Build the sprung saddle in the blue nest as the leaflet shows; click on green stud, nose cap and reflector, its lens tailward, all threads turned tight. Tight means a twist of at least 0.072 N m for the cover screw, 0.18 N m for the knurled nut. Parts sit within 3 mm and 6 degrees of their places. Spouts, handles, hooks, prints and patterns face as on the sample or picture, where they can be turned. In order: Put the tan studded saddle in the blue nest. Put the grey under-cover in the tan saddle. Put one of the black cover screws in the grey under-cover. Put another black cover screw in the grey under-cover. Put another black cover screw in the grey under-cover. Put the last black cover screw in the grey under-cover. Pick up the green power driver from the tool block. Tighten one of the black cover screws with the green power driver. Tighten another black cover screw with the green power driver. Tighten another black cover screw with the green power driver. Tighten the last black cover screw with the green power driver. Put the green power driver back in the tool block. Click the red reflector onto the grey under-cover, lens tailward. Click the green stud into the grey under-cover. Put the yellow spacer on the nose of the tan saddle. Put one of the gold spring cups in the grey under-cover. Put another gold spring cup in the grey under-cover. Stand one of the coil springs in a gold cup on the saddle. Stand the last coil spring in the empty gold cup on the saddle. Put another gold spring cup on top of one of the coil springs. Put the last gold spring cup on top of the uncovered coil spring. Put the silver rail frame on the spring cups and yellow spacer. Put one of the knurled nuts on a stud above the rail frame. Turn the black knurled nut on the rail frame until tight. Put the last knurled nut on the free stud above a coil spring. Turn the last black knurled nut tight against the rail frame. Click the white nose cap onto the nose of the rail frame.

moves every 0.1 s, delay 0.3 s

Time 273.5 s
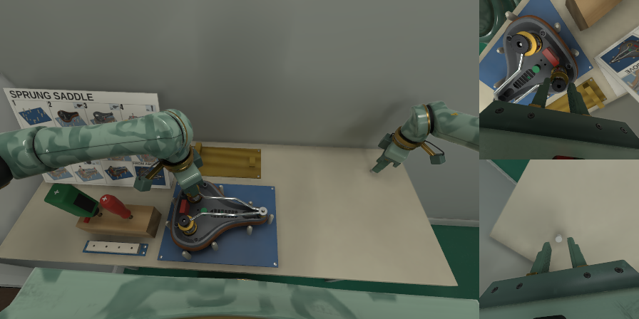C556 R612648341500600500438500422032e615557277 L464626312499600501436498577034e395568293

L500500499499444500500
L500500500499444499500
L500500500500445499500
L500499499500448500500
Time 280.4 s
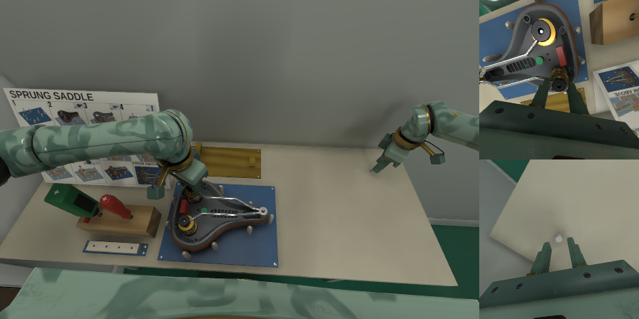C556 R612648341500600500438500422032e615557277 L464626312499600501410499545034e395567294

L500500500500445500500
L500499499499449500500
L500499499499468499500
L499500500500489500500
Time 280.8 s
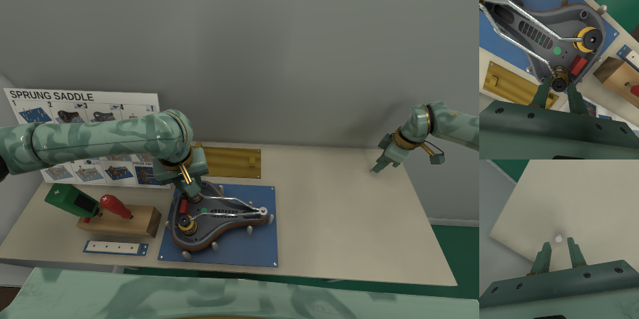C556 R612648341500600500438500422032e615557278 L464626312499600501407500463034e395566294

hold
L500499500500500500484
hold
hold
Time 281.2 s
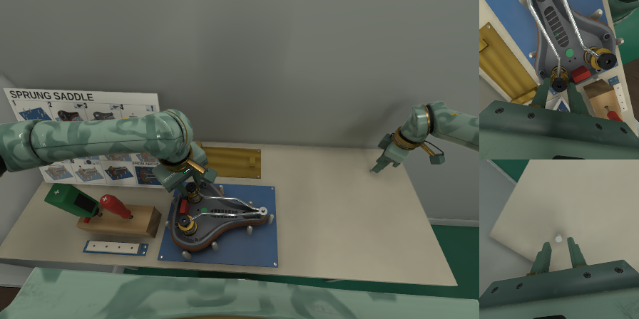C556 R612648341500600500438500422032e615557278 L464626312499600501428500431034e395564295

hold
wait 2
L500499500501523500490
L500499500501546500500e500506497
L500499500501555500500
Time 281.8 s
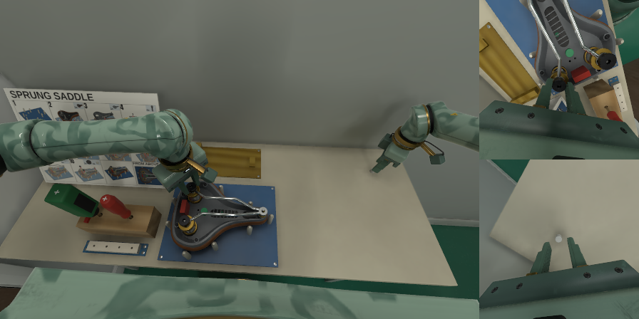C556 R612648341500600500438500422032e615557277 L464626312499600501428500431026e394564295

L500499499501556500500
L500499499501556500500
L500499499501556500500
L500499500500556500500
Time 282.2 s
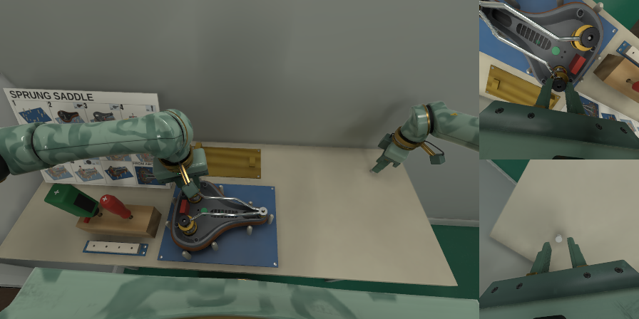C556 R612648341500600500438500422032e615557277 L464626312499600501401499488026e395566294

L499499500500555500500e500506497
L499499500501556500500
L499499500501556500500
L499499500501556501500
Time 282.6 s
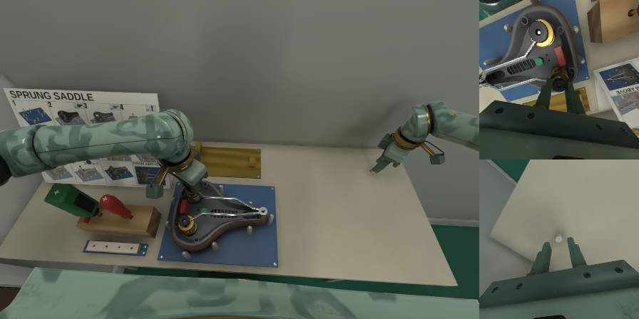C556 R612648341500600500438500422032e615557277 L464626312499600501425499566026e395567294

L499499500501556501500
L499499500501556500500
L499499500501556500500e501506497
L499499500502556500500
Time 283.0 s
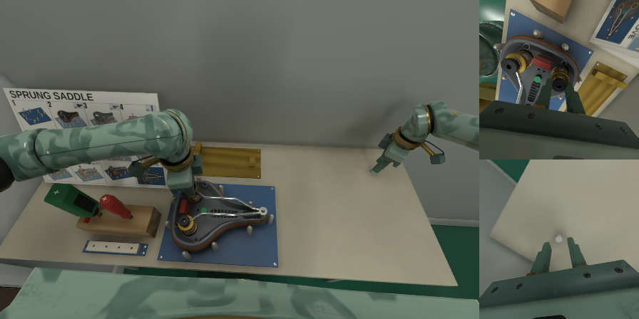C556 R612648341500600500438500422032e615557277 L464626312500600500498500600026e395569293

L499499501502556500500
L499499501502555500500
L499499501501556500500
L500499501501556500500e501506496
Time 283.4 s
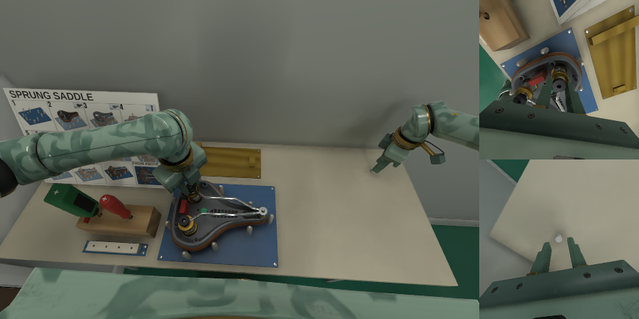C556 R612648341500600500438500422032e615557277 L464626312499600500573500568026e395571292

L500499501501553500500
L499499501501538500500
L500499501501523499500
L500499501501514499500
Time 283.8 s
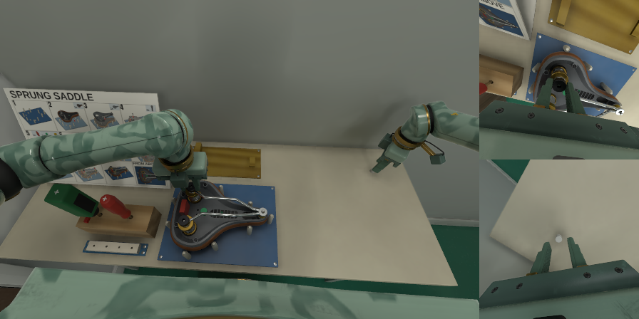C556 R612648341500600500438500422032e615557277 L464626312499600500600501492026e396573291

L500499501501512500500
L500499501501513500500
L500499501501513500500
L500499501500513500500
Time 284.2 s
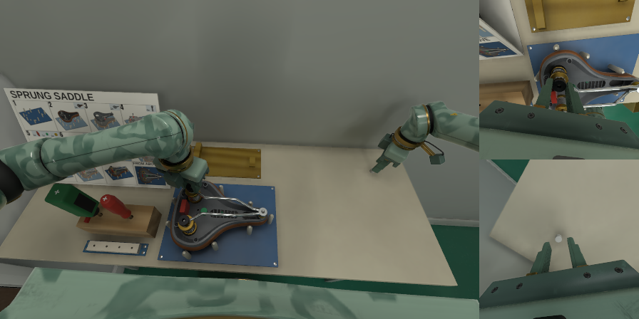C556 R612648341500600500438500422032e615557278 L464626312499600501592501460026e396574290

L500499501500513500500
L500499500501512500500
L500499500501513500500
L499499500500513500500
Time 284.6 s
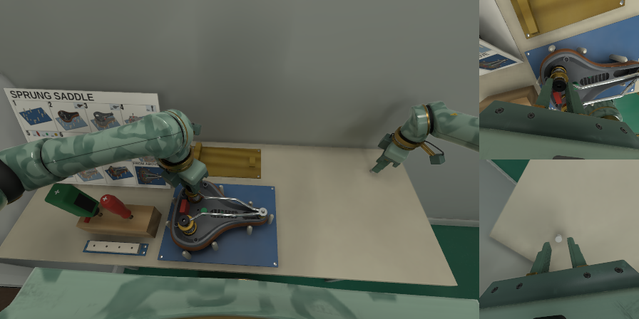C556 R612648341500600500438500422032e615557278 L464626312499600500582501443026e396574290

L499499500500513500500
L499499500500512500500
L499499500500512500500
L499499500500512500500
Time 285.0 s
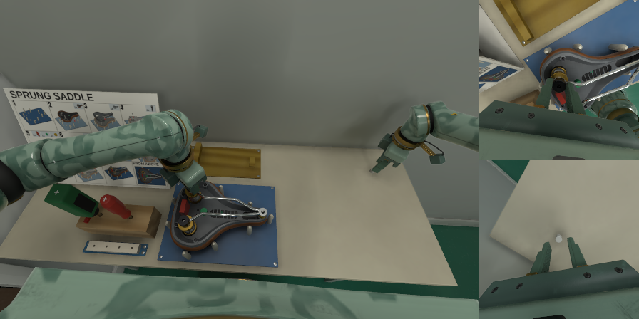C556 R612648341500600500438500422032e615557278 L464626312499600501571501429026e396575290

L499499500501512500500
L499499500501513500500e501504498
L499499500500515500500
L499499500500523501500
